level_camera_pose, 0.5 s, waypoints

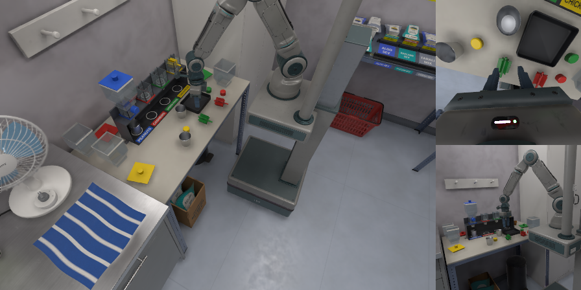R -94 819 876, 0 100 0, 10 0 100, 41. Base. Camera 940, 0 80 60, 100 0 0
R477705469500600500510500600041 B500500500

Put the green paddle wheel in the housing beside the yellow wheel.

R492717459500600501545499589041
